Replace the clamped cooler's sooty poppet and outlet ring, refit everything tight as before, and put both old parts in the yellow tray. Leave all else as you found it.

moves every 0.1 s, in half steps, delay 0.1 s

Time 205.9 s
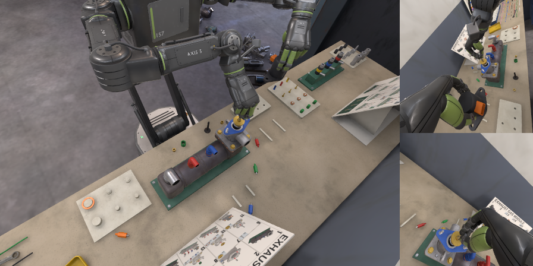C558 R548638357504600496558495419000t516538624i523550624m506554626r490541560l478540554e460590349 L583621401500600500516500599045t515485624i523425625m506425625r490457556l478458551e600609488

R497510500
R493508497 Lt503473494i499514497
R487504494
R483504492
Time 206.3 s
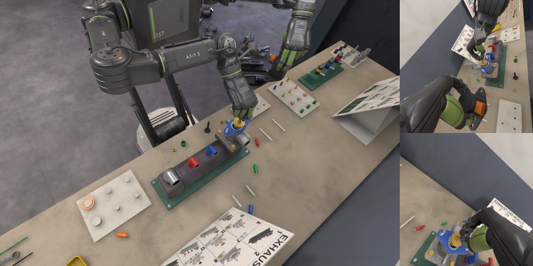C558 R548640357507600494558492419000t515538624i523550624m506554626r490541560l478540554e460591349 L583621401500600500516500599045t515485624i524425625m506425625r490457556l478458551e600609488

R483504489e484496495
R483502489
R489502494
hold
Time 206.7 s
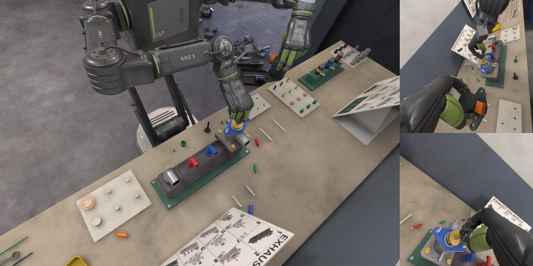C558 R545641355506600494558492419000t515538624i523550624m506554626r490541560l478540554e457590347 L583621401500600500516500599045t515485624i524425625m506425625r490457556l478458551e600609488

R501498506
R507498511
R510498510
R508498509
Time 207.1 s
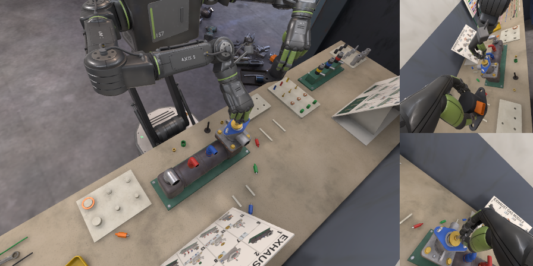C558 R546642355506600494558492419000t515538624i523550624m506554626r490541560l478540554e458591348 L583621401500600500516500599045t515485624i524425625m506425625r490457556l478458551e600609488

R503498505
hold
hold
R500500503
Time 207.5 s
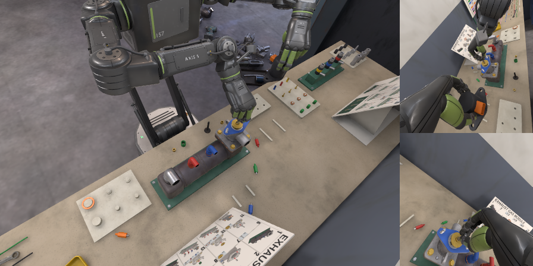C558 R548642356506600494558492419000t515538624i523550624m506554626r490541560l478540554e460591348 L583621401500600500516500599045t515485624i524425625m506425625r490457556l478458551e600609488

R503502505
R498502506
R489504504
R486504499
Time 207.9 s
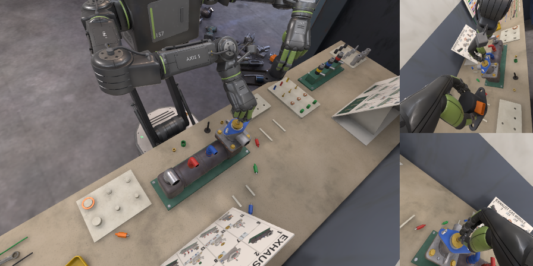C558 R548643357506600494558492419000t515538624i523550624m506554626r490541560l478540554e460591349 L583621401500600500516500599045t515485624i524425625m506425625r490457556l478458551e600609488

R487504494
R493504492
R501504493
R505502497
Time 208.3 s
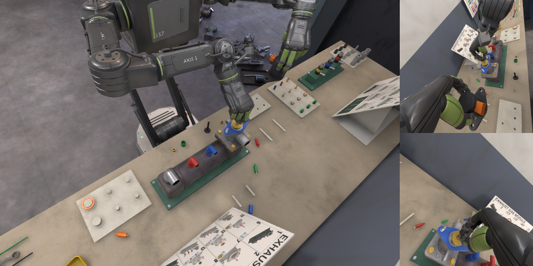C558 R547644356506600494558492419000t515538624i523550624m506554626r490541560l478540554e459592348 L583621401500600500516500599045t515485624i524425625m506425625r490457556l478458551e600609488

R507502501
R505504507
R500504510
R492502509
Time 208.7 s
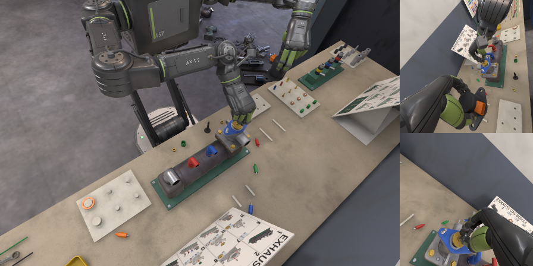C558 R549646356506600495558492419000t515538624i523550624m506554626r490541560l478540554e461593348 L583621401500600500516500599045t515485624i524425625m506425625r490457556l478458551e600609488

R488502506
R487504500
R488504496
R495504496
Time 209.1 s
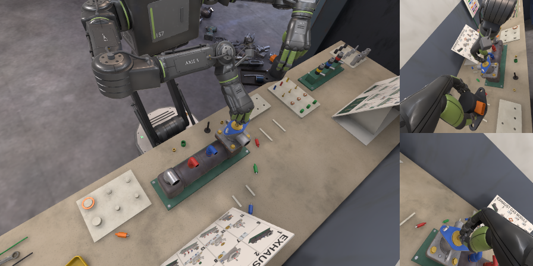C558 R547647357506600494558492419000t515538624i523550624m506554626r490541560l478540554e459594348 L583621401500600500516500599045t515485624i524425625m506425625r490457556l478458551e600609488

R503506497
R503510500
R499510502
R497508500
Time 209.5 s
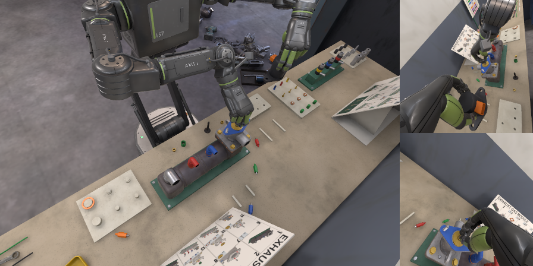C558 R548649356506600494558492419000t515538624i523550624m506554626r490541560l478540554e460595348 L583621401500600500516500599045t515485624i524425625m506425625r490457556l478458551e600609488

R497504500
hold
hold
R497500500t500502499m500498499 Lt501473494
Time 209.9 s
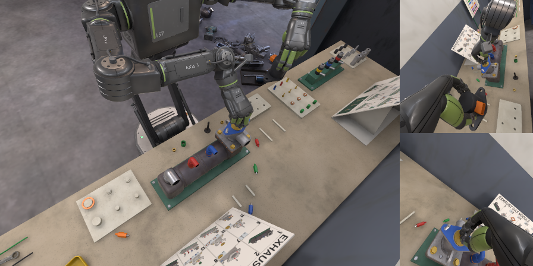C558 R548650356506600494558492419000t515538624i523550624m506554626r490541560l478540554e460596348 L583621401500600500516500599045t515485624i524425625m506425625r490457556l478458551e600609488

Rt500499500m500499500
Rt500498500i500502500m500502500
Rt500496500i500505500m500505500
Rt500490500i502514501m500513500r500500502l500500501
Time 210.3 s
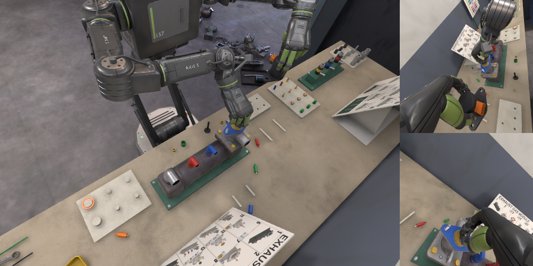C558 R548651356506600494558492419001t515537624i523551624m506555626r490541560l478540554e460596348 L583621401500600500516500599045t515485624i524425625m506425625r490457556l478458551e600609488

Rt500489500i501516501m500513500l500500502
Rt500493500m500509500l500500503
Ri499505500m500503499r500500502l500500502
Rr500500502l500500502
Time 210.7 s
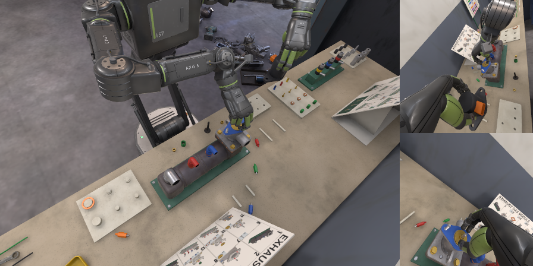C558 R548651356506600494558492419026t515527624i524567625m506568626r490541562l478540557e460596348 L583621401500600500516500599045t515485624i524425625m506425625r490457556l478458551e600609488

Rr500500502
R496488502502500501500r500500502
R497474500505500504500l501500501
R498466499507500508500r500500502e508476506
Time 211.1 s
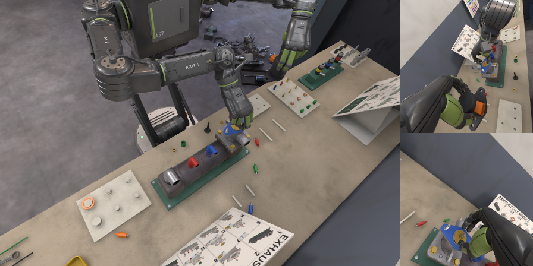C558 R548648356505600496558494419026t515526624i523567625m506568625r490541565l478540558e460595348 L583621401500600500516500599045t515485624i524425625m506425625r490457556l478458551e600609488

R499464502508500509500e509474508
R499472502505500507500l500499501
R497486500
hold
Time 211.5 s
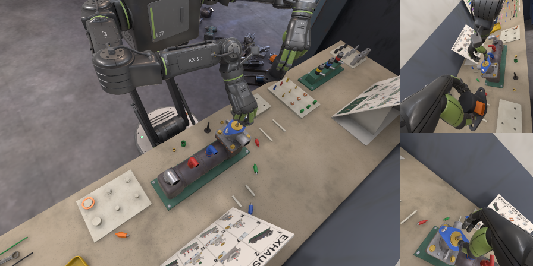C558 R548643356500600500558500419026t515526624i523567625m506568625r490541566l479539560e461591349 L583621401500600500516500599045t515485624i524425625m506425625r490457556l478458551e600609488

hold
hold
hold
R494482501
R490466502
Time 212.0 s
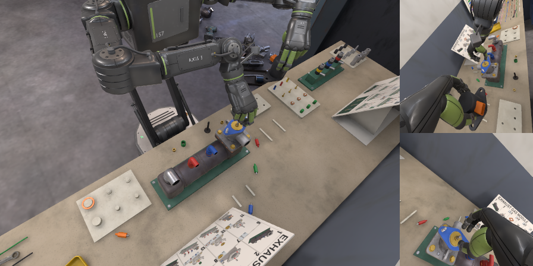C558 R548642356500600500558500419026t515526624i523567625m506568625r490541566l478539560e461590349 L583621401500600500516500599045t515485624i524425625m506425625r490457556l478458551e600609488

R466466504
R438480507
R413494506
R397508509e417498479
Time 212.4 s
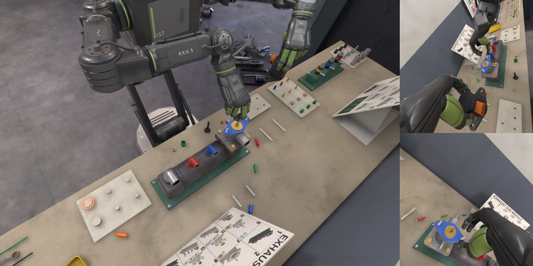C558 R539637357500600499558499419026t515526624i523567625m506568625r490541566l478539560e455588347 L583621401500600500516500599045t515485624i524425625m506425625r490457556l478458551e600609488

R392518510502500501500
R393524511
R400538509
R408552508t500499500i500502500m501501500
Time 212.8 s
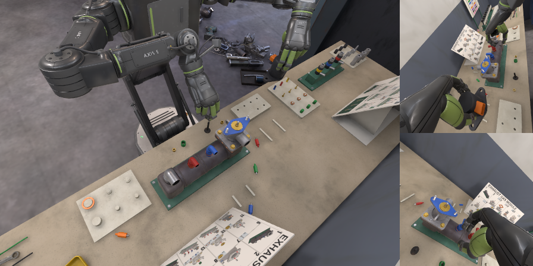C558 R516642360501600500558499419026t515526624i523567625m506568625r490541566l478539560e436589344 L583621401500600500516500599045t515485624i524425625m506425625r490457556l478458551e600609488

R427564508
R447574506t500498500i500502500m500502500 Lt503473494i498514497
R465580502e473540499
R479584504t500497500i500502500m500502500
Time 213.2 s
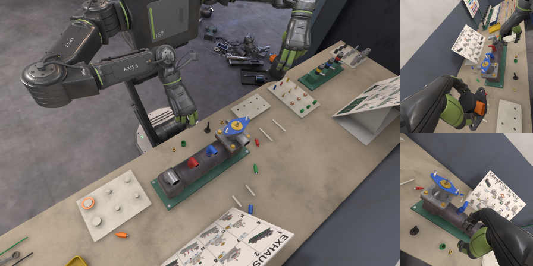C558 R502657361500600500558500419029t515525624i524569625m506569625r490541566l478539560e422598343 L583621401500600500516500599045t515485624i524425625m506425625r490457556l478458551e600609488

R490588502t500498500
R496588502t500498500i500502500m500502500
R497586500e507546501
R499582502t500498500i500501500e513542503
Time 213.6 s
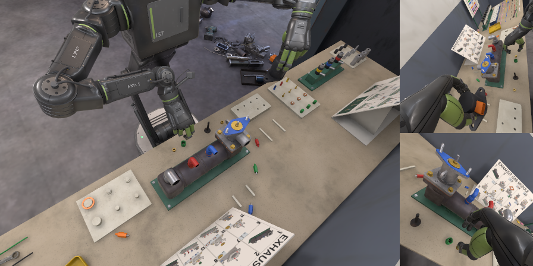C558 R500679361499600500558501419034t515522624i524571625m506572625r490541566l478539560e422611343 L583621401500600500516500599045t516485624i523425625m506425625r490457556l478458551e600609488

R499562502t500499500
R496540502
R497518500
hold
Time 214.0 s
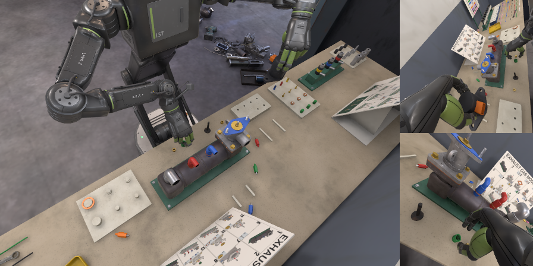C558 R500689361499600500558501419035t515522624i524572625m506572625r490541566l478539560e423617344 L583621401500600500516500599045t516485624i523425625m506425625r490457556l478458551e600609488

R499498502
hold
Lt501473494m500513497
R497498500
hold
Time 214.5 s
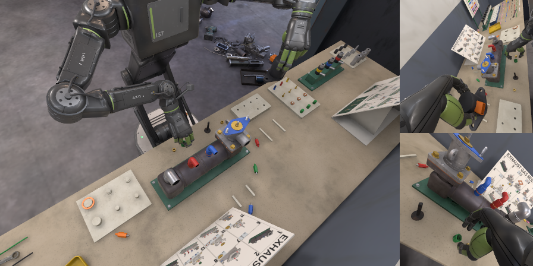C558 R500689361500600500558500419036t515522624i524572625m506572625r490541566l478539560e423617344 L583621401500600500516500599045t515485624i523425625m506425625r490457556l478458551e600609488

hold
R497510500t500501500
R497522500i500501500
R499528502t500505500i500499500m500498500r500500499l500500499
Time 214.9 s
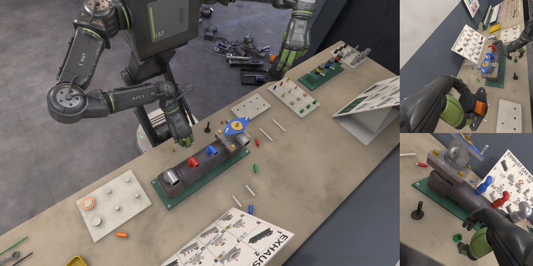C558 R500691361500600500558501419035t515522624i524572625m506572625r490541566l478539560e423618344 L583621401500600500516500599045t515485624i523425625m506425626r490457556l478458551e600609488

R497530503t500499500i500501500m500501500r500499500l501500500
R499526502t500503500i500498500m500499500r500500499l501500499
R497520500t500498500i500499500r499500500l501500500
R497510500i500499500
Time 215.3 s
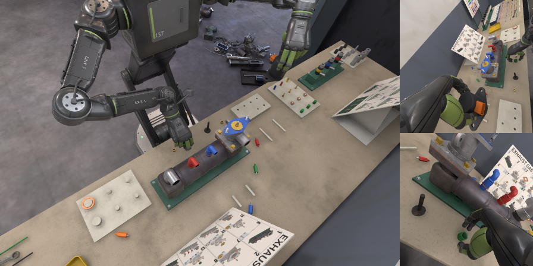C558 R500697361499600500558501419032t515524624i524571625m506571625r490540566l479539559e424622345 L583621401500600500516500599045t515485624i523425625m506425626r490457556l478458551e600609488

Rr500500501e504496498
R499498502m500501500
Rt500505500i500495500m500495500
Rt500511500i500489500m500489500
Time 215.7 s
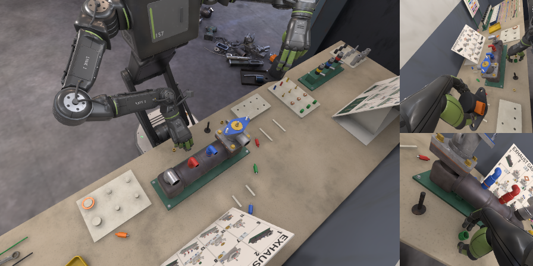C558 R500698362500600500558501419033t515523624i524571625m506571625r490540566l479539559e425622344 L583621401500600500516500599045t515485624i523425625m506425626r490457556l478458551e600609488

Rt500511500i500489500m500489500
Rt500503500i500499500m500499500r500500499
Rt501505498i500500499m500499499r500500497l500500498
Rl500500497
